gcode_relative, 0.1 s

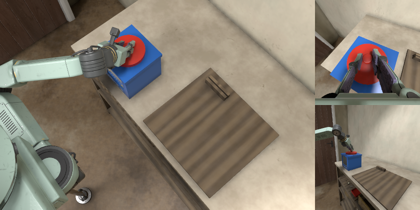R 652 237 1019, 63 35 -69, 48 -88 0, 26. Base. Camera 377 -316 1972, 21 30 -93, 77 -63 -3

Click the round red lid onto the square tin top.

G91 G1 X0.4 Y-0.5 Z-0.9 A0.0 B0.0 C0.0 S18.0
